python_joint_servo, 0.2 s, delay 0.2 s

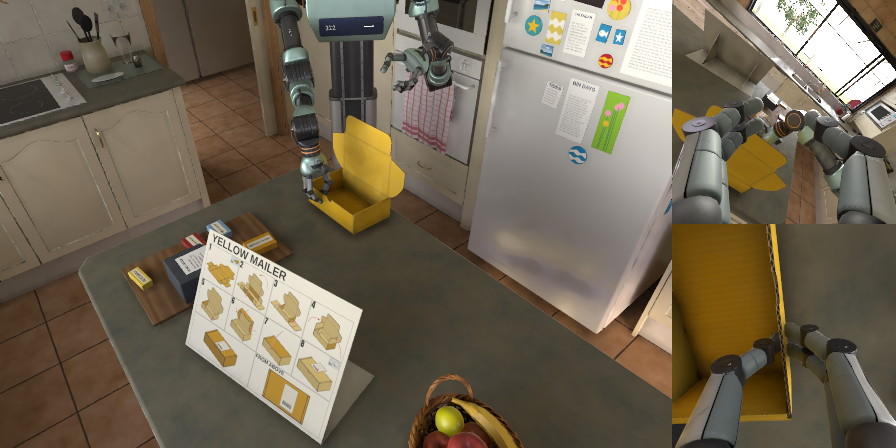R joints 42 -10 48 -2 -80 60, 657 -112 56, 17 12 -98, 59 -81 0, 0, tips 0 -7 145, 12 6 147, -12 8 146. L joints 4 15 131 57 -57 102, 536 114 393, 72 -68 -11, -50 -63 60, 42, tips 0 30 145, 12 -29 147, -12 -29 146. Torso joints 878. Base. Camera 1893 -2 942, -78 -4 -63, -2 100 -4
right.servo_j([0.733, -0.177, 0.838, -0.029, -1.392, 1.049])
right.gripper.move(0.000)
right.move_thumb(0.000, -0.007, 0.145)
right.move_index(0.012, 0.006, 0.147)
right.move_middle(-0.012, 0.008, 0.146)
left.servo_j([0.077, 0.270, 2.289, 0.997, -0.988, 1.780])
left.gripper.move(0.042)
left.move_thumb(0.000, 0.030, 0.145)
left.move_index(0.012, -0.029, 0.147)
left.move_middle(-0.012, -0.029, 0.146)
torso.move(0.878)
base.move(0.000, 0.000, 0.000)

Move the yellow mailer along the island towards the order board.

right.servo_j([0.743, -0.178, 0.819, -0.029, -1.385, 1.051])
right.move_thumb(0.000, 0.015, 0.133)
right.move_index(0.012, -0.014, 0.136)
right.move_middle(-0.012, -0.009, 0.137)
left.servo_j([0.080, 0.279, 2.281, 1.005, -0.980, 1.779])
left.move_middle(-0.012, -0.030, 0.146)
base.move(-0.060, -0.087, 0.006)
